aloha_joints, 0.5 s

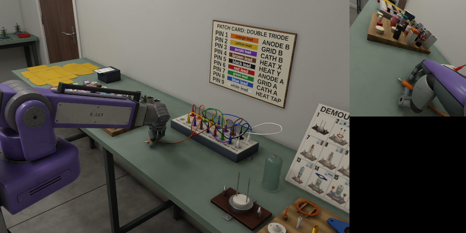R joints 9 70 28 39 -56 -66, 581 30 -5, -8 9 -99, 76 66 0, 6, tips 18 30 103, 18 65 104, 6 36 86, -8 31 78, -18 32 70. Torso joints 714. Base. Camera -299 -803 708, 70 56 -43, 63 -78 1
[0.154, 1.226, 0.028, 0.688, -0.970, -1.154, 0.06, 0.018, 0.030, 0.103, 0.018, 0.065, 0.104, 0.006, 0.036, 0.086, -0.008, 0.031, 0.078, -0.018, 0.032, 0.070, 0.714, 0.000, 0.000, 0.000]

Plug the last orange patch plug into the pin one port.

[0.154, 1.221, 0.028, 0.688, -0.968, -1.158, 0.00, 0.018, 0.037, 0.102, 0.019, 0.058, 0.102, 0.007, 0.033, 0.078, -0.008, 0.030, 0.071, -0.016, 0.030, 0.062, 0.714, 0.000, 0.000, 0.000]
